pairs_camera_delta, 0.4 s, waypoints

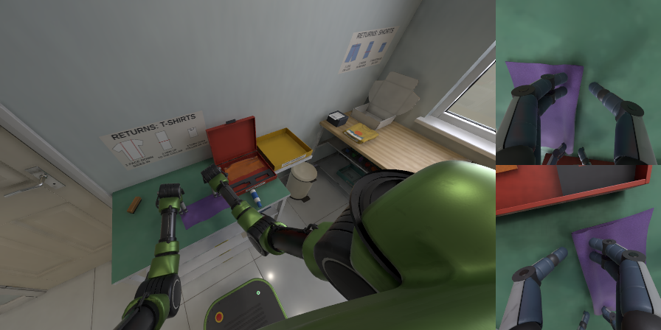R -183 151 947, 3 70 71, 39 65 -65, 32, tips 0 -25 146, 12 24 147, -12 24 147. L -349 225 881, 2 70 72, -51 -61 61, 31, tips 0 24 146, 12 -24 147, -12 -24 147. Base. Camera 1615, 0 -66 -75

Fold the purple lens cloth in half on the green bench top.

R: position x=+0 y=+5 z=+5 rotation rx=+0.1 ry=-0.2 rz=+0.2 grip=+1 thumb thumb_x=+0 thumb_y=+0 thumb_z=+0 index index_x=+0 index_y=+0 index_z=+0 middle middle_x=+0 middle_y=+0 middle_z=+0 | L: position x=+0 y=+5 z=+5 rotation rx=+0.2 ry=+0.0 rz=+0.0 grip=+1 thumb thumb_x=+0 thumb_y=+0 thumb_z=+0 index index_x=+0 index_y=+0 index_z=+0 middle middle_x=+0 middle_y=+0 middle_z=+0 | base forward=+0 left=+0 turn_left=+0.0
